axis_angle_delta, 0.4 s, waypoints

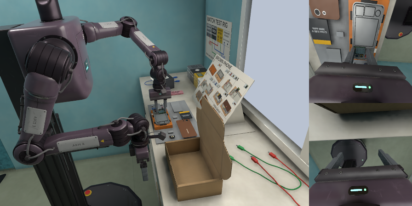R 292 -185 753, 0 0 -100, 0 -100 0, 110. L 437 159 807, 0 0 -100, -100 4 0, 35. Base. Camera 276 -855 1395, 11 88 -47, 98 -17 -8

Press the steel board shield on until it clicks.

right position: 0.0 0.0 0.0; rotation: 1.00 0.04 -0.01 0.1
left position: 0.0 0.1 0.3; gripper: 0.0
base: 0.0 0.0 0.0
